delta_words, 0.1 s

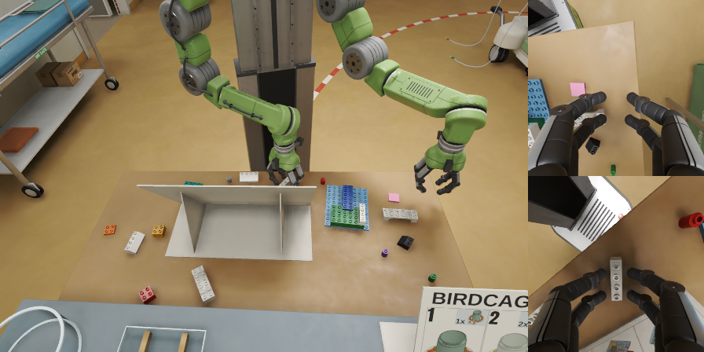R 16 781 702, 0 100 0, 76 0 -65, 27, tips 19 -20 146, 18 23 146, -18 24 146, -18 -23 146. L 436 717 604, 0 100 0, 97 0 -24, 28, tips 18 22 147, 18 -22 147, -18 -22 147, -18 22 146. Base. Camera 802, -5 73 68, 100 7 0

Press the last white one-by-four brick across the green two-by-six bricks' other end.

R right 0 tipaway 0 close 7t500504500i500496500m500496500r500504500 L right 0 open 1t500500500i500500499m500499500r500501500 B500500500
